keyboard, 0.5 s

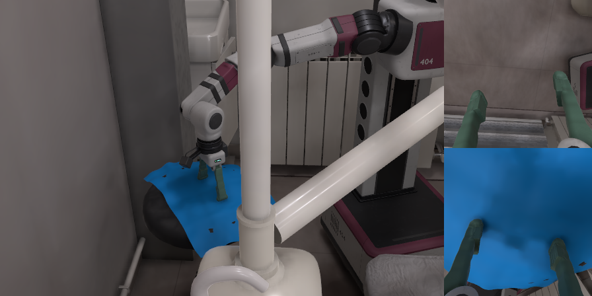R -63 873 1226, 0 100 0, -47 0 88, 100. L 1201 743 1267, 0 100 0, -97 0 -23, 100. Camera 1446, -2 52 85, 100 4 0

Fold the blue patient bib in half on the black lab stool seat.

R> a1 f3 x10
